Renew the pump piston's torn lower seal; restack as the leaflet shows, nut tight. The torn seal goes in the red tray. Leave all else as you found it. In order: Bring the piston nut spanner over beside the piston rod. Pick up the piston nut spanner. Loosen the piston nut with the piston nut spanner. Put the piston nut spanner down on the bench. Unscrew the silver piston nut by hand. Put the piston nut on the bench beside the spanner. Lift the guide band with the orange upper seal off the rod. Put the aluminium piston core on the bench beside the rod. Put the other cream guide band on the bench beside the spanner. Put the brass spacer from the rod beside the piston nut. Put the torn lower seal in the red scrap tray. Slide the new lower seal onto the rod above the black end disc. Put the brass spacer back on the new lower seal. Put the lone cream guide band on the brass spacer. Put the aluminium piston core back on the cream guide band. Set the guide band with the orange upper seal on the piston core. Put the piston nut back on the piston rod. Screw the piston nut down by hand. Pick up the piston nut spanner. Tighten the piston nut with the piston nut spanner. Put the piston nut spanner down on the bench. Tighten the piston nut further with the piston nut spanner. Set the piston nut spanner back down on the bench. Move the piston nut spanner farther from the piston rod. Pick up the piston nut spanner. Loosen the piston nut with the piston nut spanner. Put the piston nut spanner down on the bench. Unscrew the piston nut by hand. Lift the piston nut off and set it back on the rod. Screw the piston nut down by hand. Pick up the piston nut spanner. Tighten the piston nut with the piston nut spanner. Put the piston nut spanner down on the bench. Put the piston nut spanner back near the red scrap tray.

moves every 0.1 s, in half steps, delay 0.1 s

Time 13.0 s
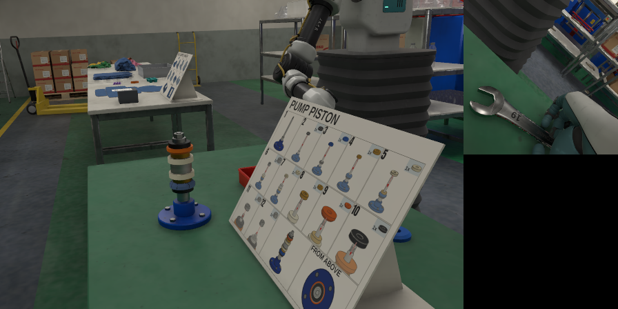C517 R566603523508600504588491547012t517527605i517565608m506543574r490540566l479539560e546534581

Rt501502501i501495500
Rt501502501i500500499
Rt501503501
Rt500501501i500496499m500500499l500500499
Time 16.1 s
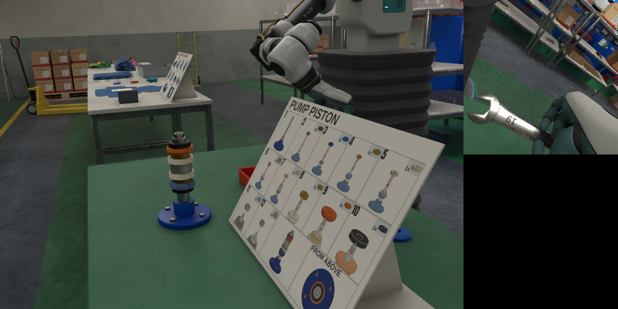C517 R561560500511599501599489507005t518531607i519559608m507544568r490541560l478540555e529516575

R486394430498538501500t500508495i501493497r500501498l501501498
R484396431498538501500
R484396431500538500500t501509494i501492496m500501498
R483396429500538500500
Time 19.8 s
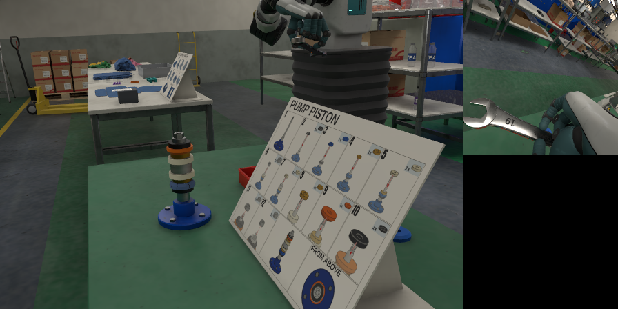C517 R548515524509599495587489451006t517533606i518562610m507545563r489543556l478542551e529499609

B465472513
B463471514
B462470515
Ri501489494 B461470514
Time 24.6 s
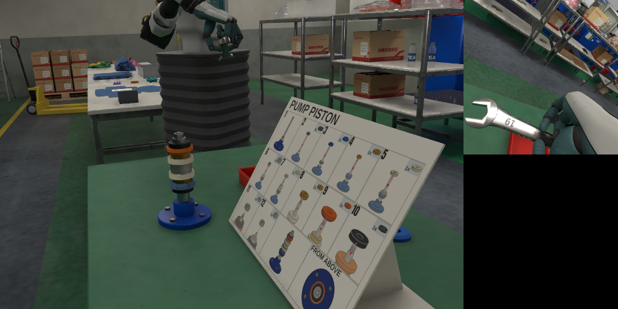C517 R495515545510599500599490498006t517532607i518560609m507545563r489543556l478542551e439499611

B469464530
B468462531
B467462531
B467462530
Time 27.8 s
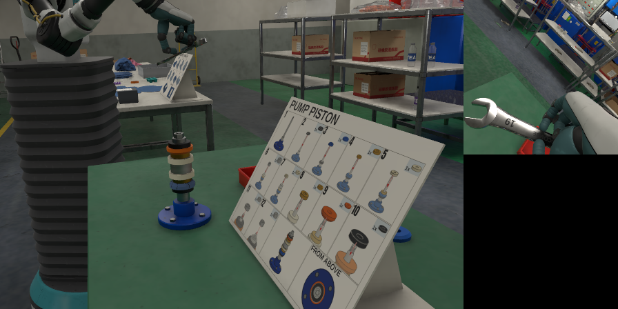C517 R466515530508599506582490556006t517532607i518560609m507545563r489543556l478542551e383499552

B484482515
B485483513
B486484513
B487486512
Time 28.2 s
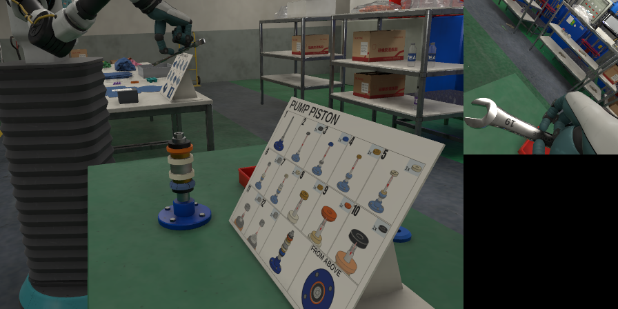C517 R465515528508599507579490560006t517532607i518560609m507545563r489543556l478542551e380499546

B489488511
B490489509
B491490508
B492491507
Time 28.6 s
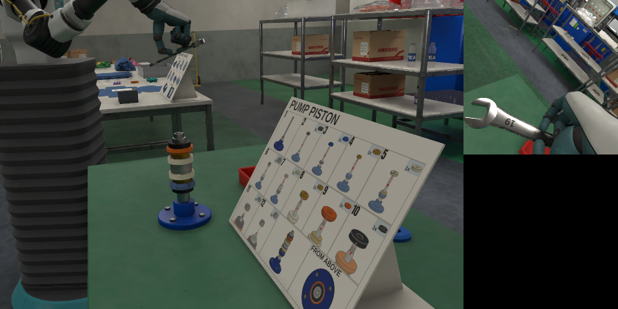C517 R464515528508599507577490562006t517532607i518560609m507545563r489543556l478542551e379499543

B493492506
B495494505
B496496503
B498498502
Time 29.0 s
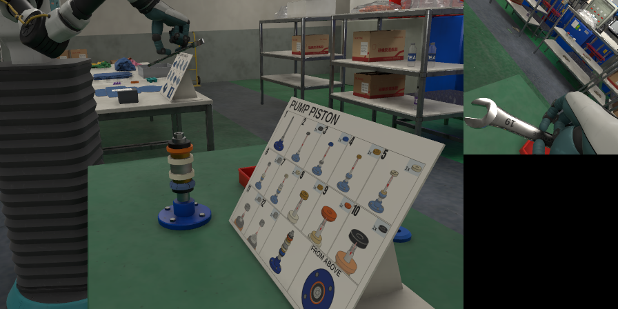C517 R463515526508599507576490564006t517532607i518560609m507545563r489543556l478542551e378499540

hold
B499498501
B496494503
B493490505
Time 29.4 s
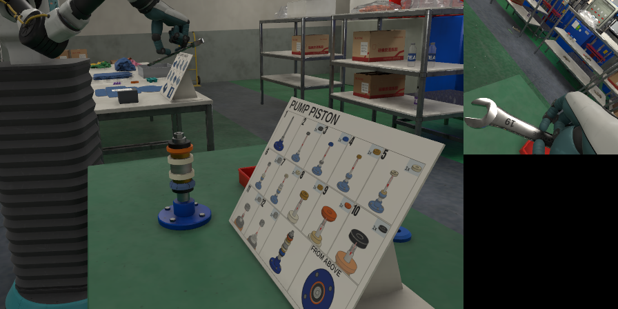C517 R463515527508599507576490564006t517532607i518560609m507545563r489543556l478542551e377499540

B490486506
B488481507
B485477509
B483474511
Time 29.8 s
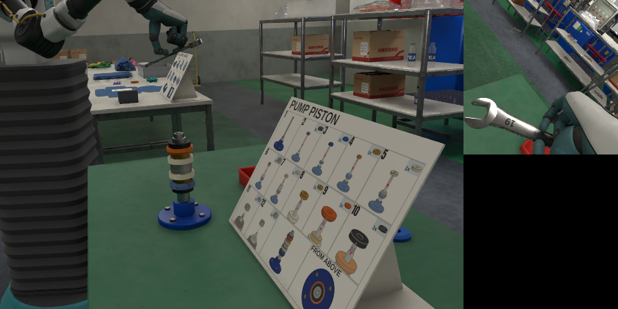C517 R462515523508599507575490565006t517532607i518560609m507545563r489543556l478542551e375499535

B480472512
Rt502510493 B479469513
B477466515
B477464515
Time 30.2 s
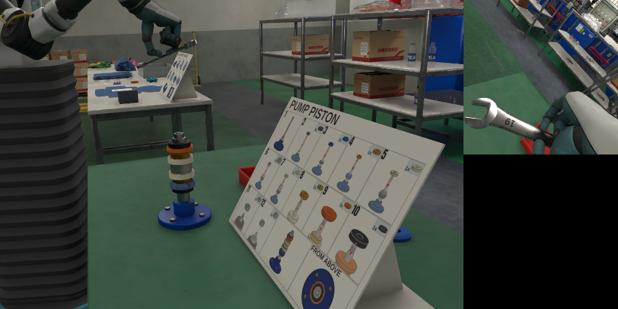C517 R458515516507599507573490568006t517532607i518561609m507545563r489543556l478542551e372499525

B476463516
B475462516
B475462516
B475463515
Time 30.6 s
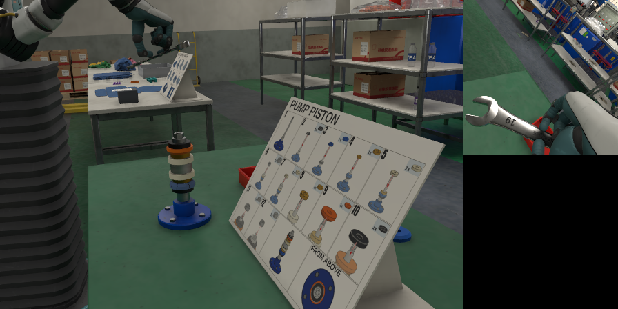C517 R455516507507599508570490571006t518532607i518561609m507545563r489543556l478542551e368499512

B476464515
B476464515
B477466515
B479468514
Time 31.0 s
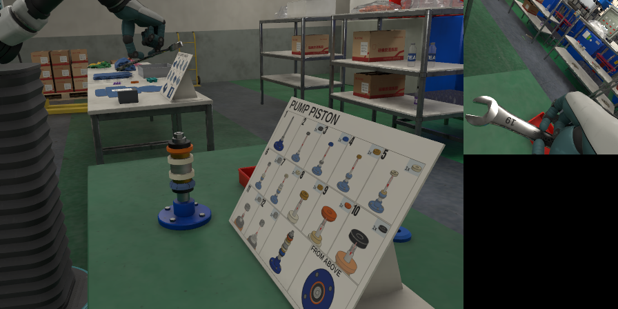C517 R451515497507599508567490574006t518532607i518561609m507545563r489543556l478542551e364499498

B481472512
B483474510
B485478509
B488482508
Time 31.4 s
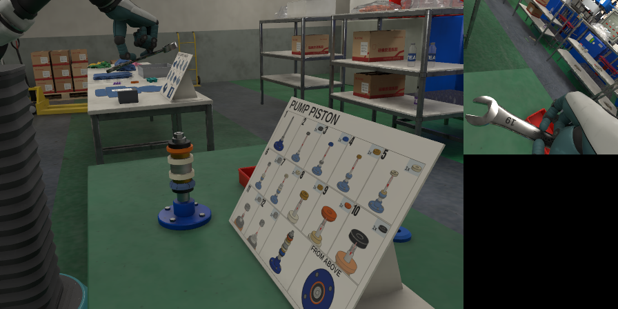C517 R449515489506599508564489576006t518532607i518561609m507545563r489543556l478542551e362499488

B491486506
B494490504
B496494502
hold
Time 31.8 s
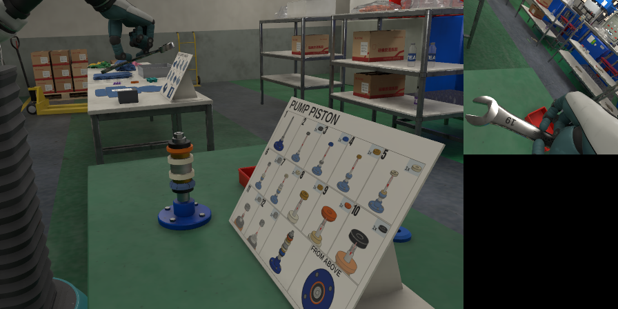C517 R447515485506599508563489577006t518532607i518561609m507545563r489543556l478542551e361499482

B500495502
B501490503
B502483505
B502477506
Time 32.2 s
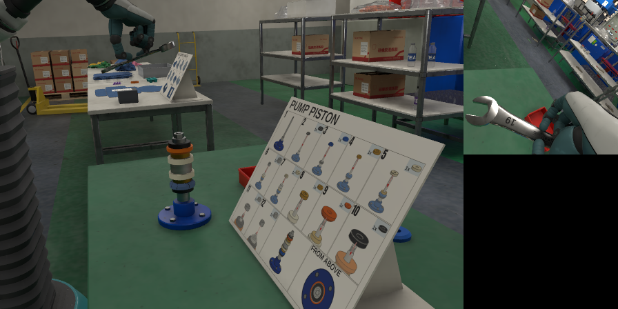C517 R448515485506599508562490578006t518532607i518561609m507545563r489543556l478542551e362499480

B503470508
B503465509
Rt500509493 B503461511
B504457512
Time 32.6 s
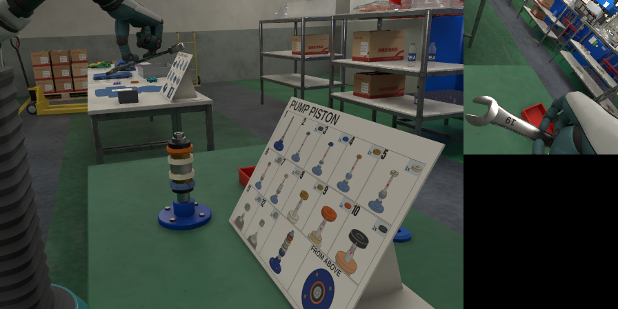C517 R454516476506599509561489579006t518532607i518561609m507545563r489543556l478542551e367499471

B504454513
B505450513
B505447514
B505446514
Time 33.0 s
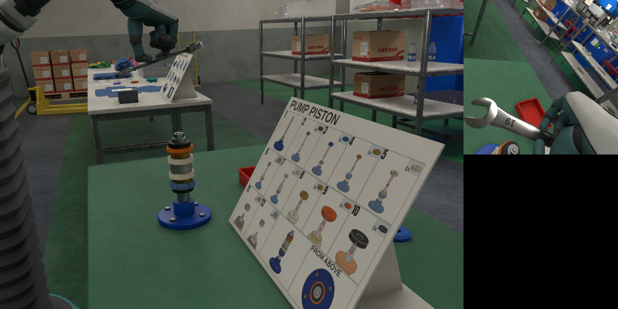C517 R463515465506599509558490581006t517532606i518561609m507545563r489543556l478542551e377499456

B504446515
B505446515
B505446515
B505448514
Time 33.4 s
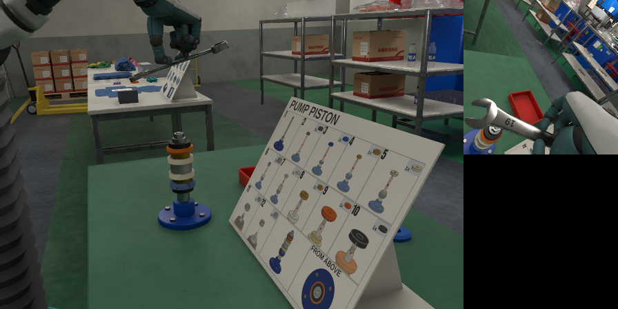C517 R475515450505599509554489583006t517532606i518561609m507545563r489543556l478542551e389499438

B504450513
B504454512
B504456512
B504460511
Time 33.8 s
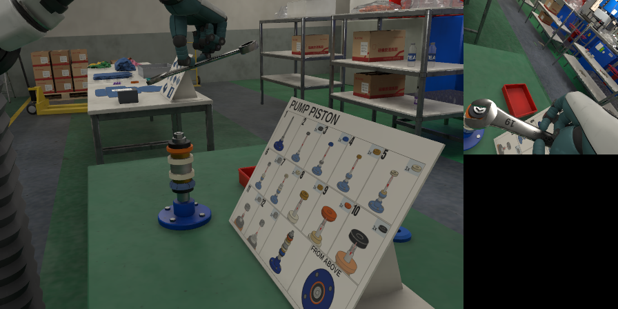C517 R487516437505599509551490586006t517532606i518561609m507545563r489543556l478542551e403499419

B503465509
B503470508
B502475507
B501482505
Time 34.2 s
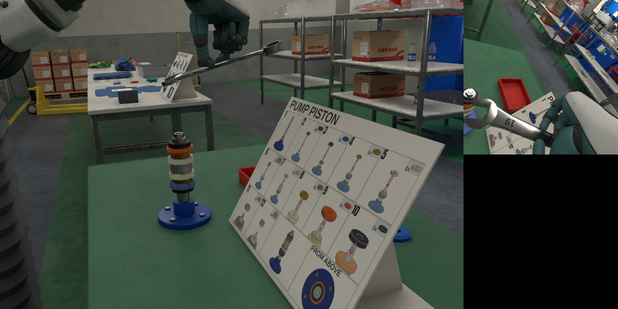C517 R494516429505599509549490587006t517532606i518561609m507545563r489543556l478542551e409499411

B501489503
B501495502
hold
hold
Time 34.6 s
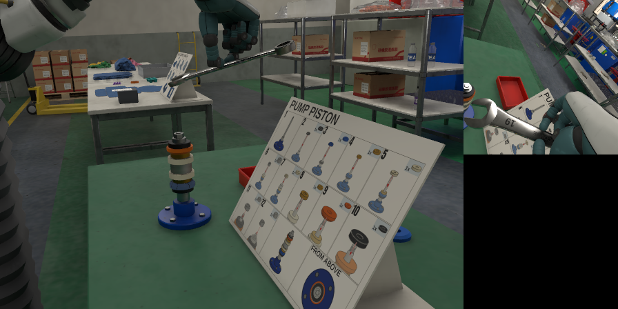C517 R497515426505599509548489587006t517532606i518561609m507545563r489543556l478542551e413500407

hold
R497496497
hold
hold
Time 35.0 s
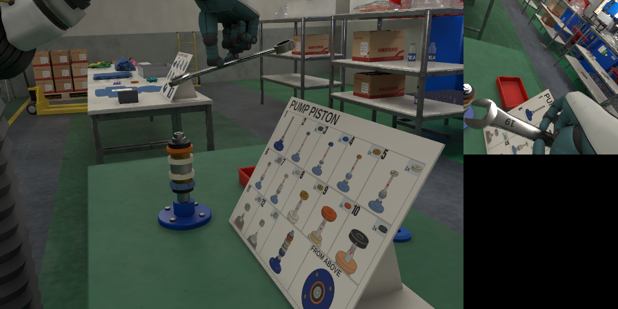C517 R497515427505599509548490587006t517532606i518561609m507545563r489543556l478542551e413499408

hold
hold
R493512503500506500500
R488534503501514502500
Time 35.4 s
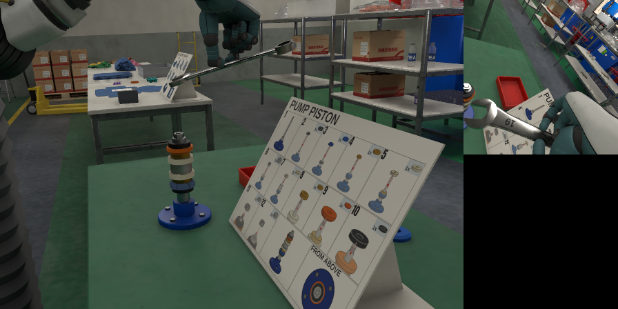C517 R497515427505599509548490587006t517532606i518561609m507545563r489543556l478542551e413499408

R482570503500526506500
R476596505501538508500
R472618506504544509500
R471624507503546507500
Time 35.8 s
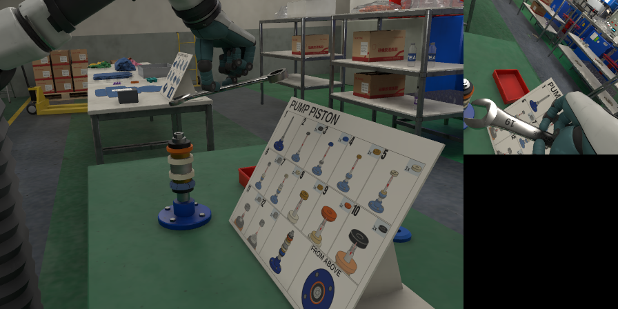C517 R494531427502600509564492576006t517532606i518561609m507545563r489543556l478542551e401509400

R472626506505548507500
R471630507506548509500
R471628507506548509500
R471628507505546507500
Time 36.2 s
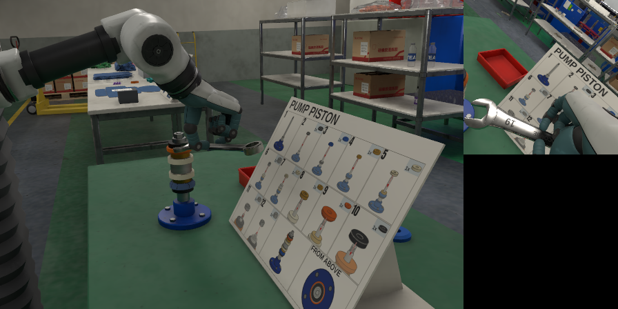C517 R490553428500599512583493555006t517532606i518561609m507545563r489543556l478542551e392517398

R473624508507544506500
R473620508506540504500
R479606512503530503500
R484584515501518502500
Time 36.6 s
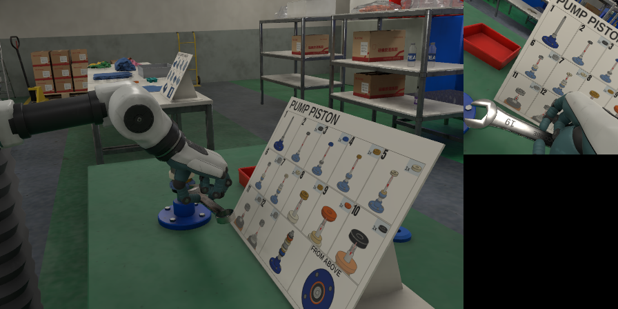C517 R485579429499599517596496528006t517532606i518561609m507545563r489543556l478542551e382529404

R491556514
R494534511500504500500
R497512508
hold
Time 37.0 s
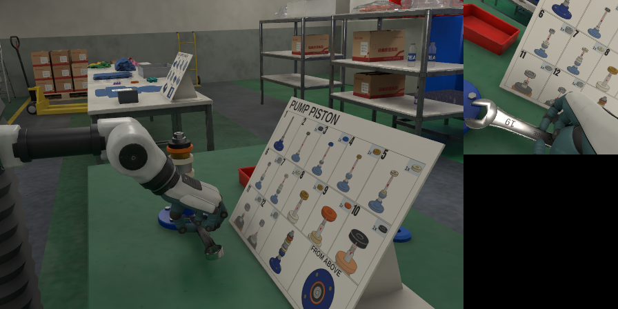C517 R483593432500598518598497519006t517532606i518561609m507545563r489543556l478542551e379536412

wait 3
R498496501
hold
R497496499
hold
hold
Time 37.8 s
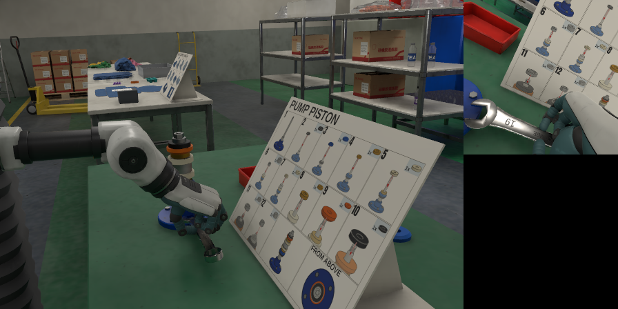C517 R483593432500598517598497519006t517532606i518561609m507545563r489543556l478542551e379536412

hold
R495504509
R493512516
R492522518
R493524516500502500500
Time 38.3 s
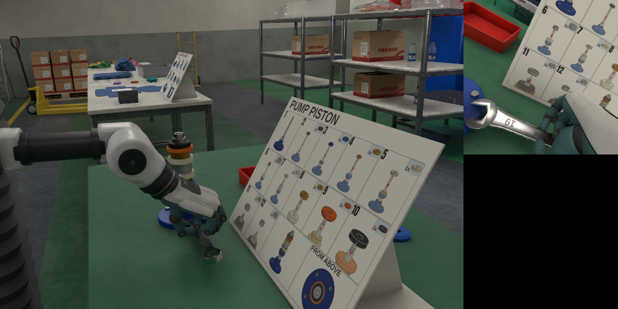C517 R482595433500598517598497519006t517532606i518561609m507545563r489543556l478542551e379536413

R495522509
R496516506t501507496i501492496
Rt500502499i500497499
R498500501t500499501i500501500
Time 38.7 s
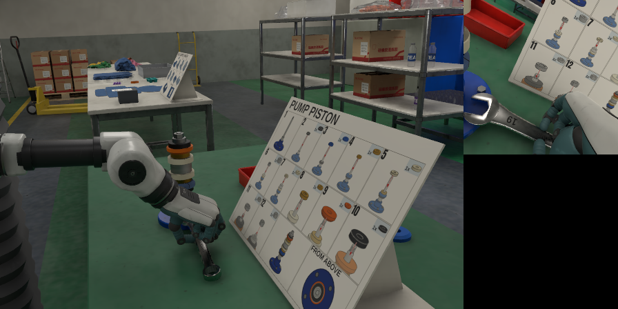C517 R481599435500598518598497519006t517532606i518561610m507545563r489543556l478542551e379538416

Rt500496501i500502499
Rt500494501i500504499
Rt499489501i499512499m500499505r500498503l501498502
Rt500492501i499509499m500498507r500499503l500499503
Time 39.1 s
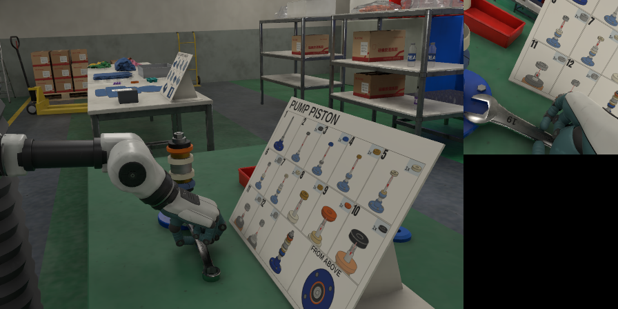C517 R481600435500598518598497519011t517529607i518564609m507545563r489543556l478542551e379538417

Rt500496499m500498507r500498507l501498505
Ri500500499m500500506l500499503
Rm500500504r500500504l501498503
Rm500500503r500500502l501499503
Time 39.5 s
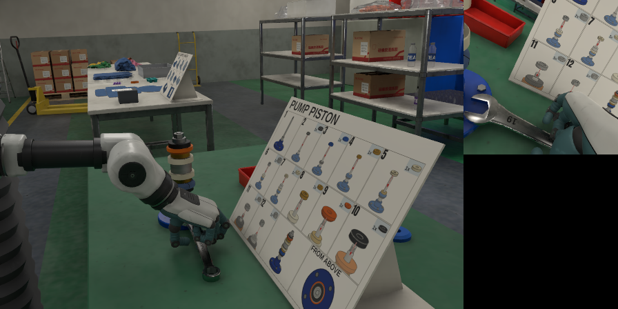C517 R481600435500598518598497519021t517521606i517573608m507543571r490540563l478540556e379538417

Rr500500502
hold
Rr500500501l500500501
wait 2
R499488503
R498478501499498498500
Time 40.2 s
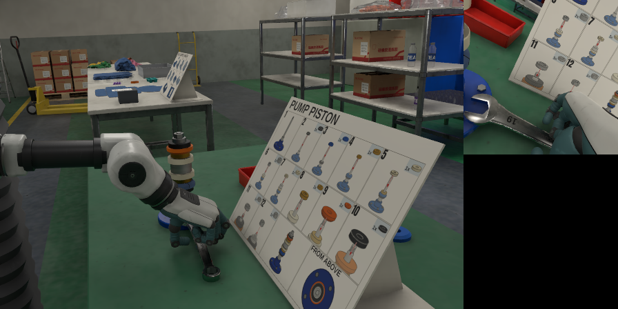C517 R481600435500598518598497519021t517521606i517572608m507543574r490540566l478539559e379538416

R500466500493492498500
R499460498486486497500
R501466497483482496500
R500478496485484495500
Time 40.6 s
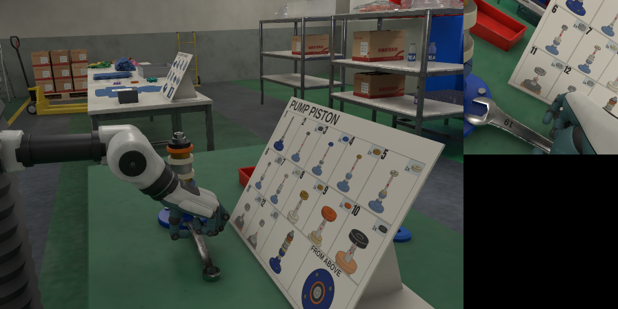C517 R482595434500599513597496523021t517521606i517572608m507543574r490540566l478539559e379537415

R499488498490488497500
hold
hold
hold
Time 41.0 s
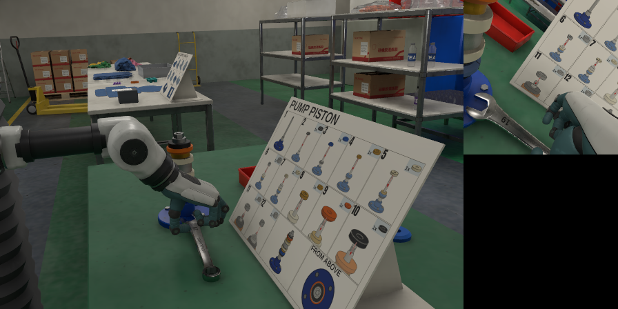C517 R482592433502600506595496532021t517521606i517572608m507543574r490540566l478539559e379537414

Rt500500501i500501502m500500501
Rt501495509i500508511m499501512
Rt501484517i501520517m498515535
Rt501473515i504527513m499537546
Rt498473507i507522504m501557535
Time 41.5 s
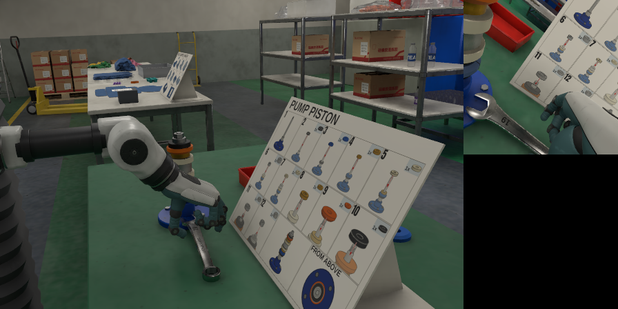C517 R482592434502600506595496531044t518510621i517589624m505550601r490540566l478539559e379537414

Ri506510499m502546515
Rt498493498i503503499m501527501
hold
Rt499499500
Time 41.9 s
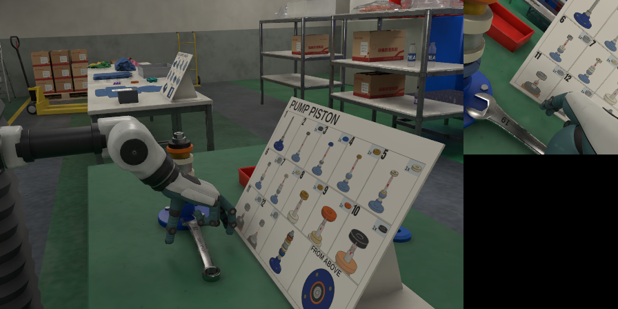C517 R482592434502600506595496531096t516488623i523605624m506606625r490540566l478539559e379537414

hold
hold
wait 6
R499502503500504500500t500514501i500487501m500490500
R498508501500506500500t500517501i500485501m500488500
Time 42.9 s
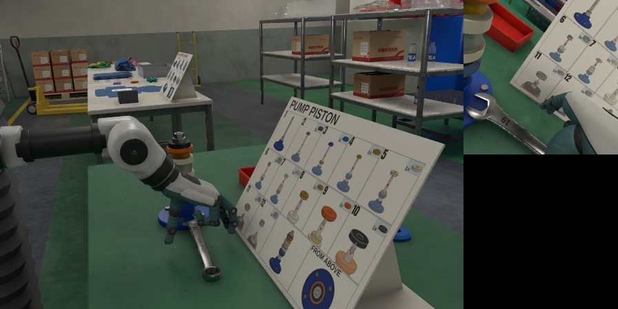C517 R482592434502600506595496531096t515488623i523605624m506606625r490540566l478539559e379537414

R496514501500508500500t500514500i500487500m500488500
R496514501498508501500t500512500i500489500m500488500
Rt500515500i500488500m500488500
Rt500515500i500488500m500488500
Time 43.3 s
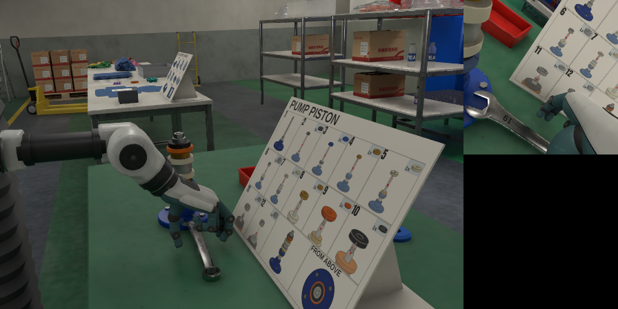C517 R481595434501600506596497526063t515509624i523585625m506589625r490540566l478539559e378538416

R498496501i500489500m500488500
Rt500502500i500495500m500488500
Rt500501500i500495500m500495500
Rt500502500i500496500m500495500
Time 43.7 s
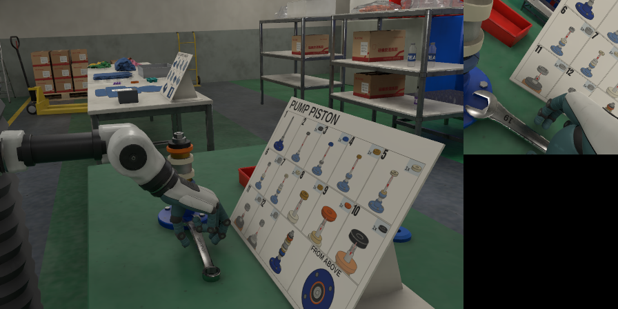C517 R481595434502600506596497526038t515520624i523573625m506573625r490540566l478539559e378538416

Rt500503500
Rt500501500i500499500m500499500
Rt500506499i500496499m500497499r500500499l501501499
Rt500502500i500499500m500499500r501500500l501500500
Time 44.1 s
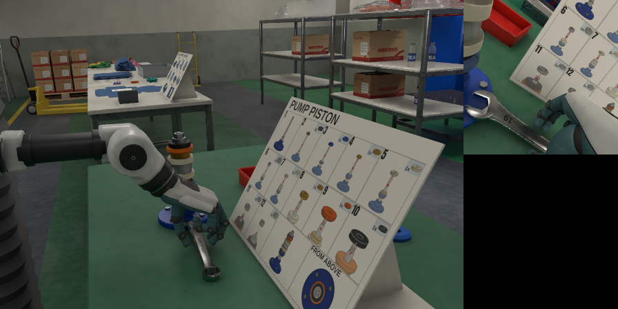C517 R481595434502600506596497526033t515522624i523570625m506571625r490540566l478539559e378538416

R498502501t501507499i500497499m500496499r500500499l500500499
R498508501t500499501i500502501m500501501r500500501l500500501
R499512503
R499512503
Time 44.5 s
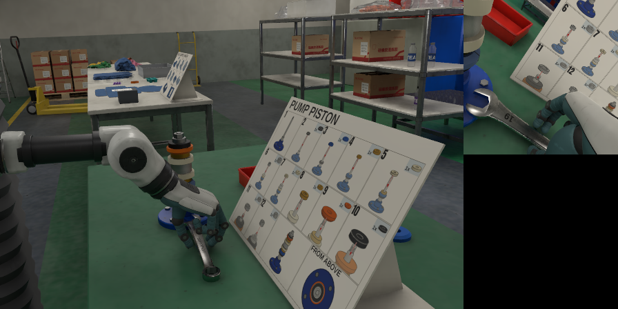C517 R481597433501600506596497526027t515526624i523569625m506569625r490540566l479539559e378538416

hold
Rt500499500
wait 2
R498496501
R498492501
R498490501
